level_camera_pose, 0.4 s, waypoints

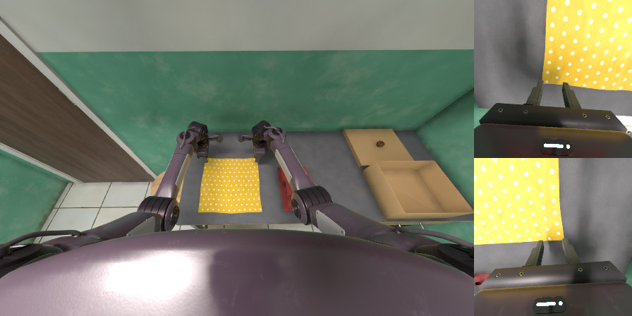R 105 714 450, 0 100 0, -1 0 100, 38. L -163 714 448, 1 100 0, 0 0 -100, 38. Base. Head 0 58. Camera 772, 0 85 53, 100 0 0
R526679362500600500499500600038 L459679362501600500500500400038 B500500500 E500500

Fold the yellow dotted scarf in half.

R526690362500600500500500600038 L459690362501600500500500400038
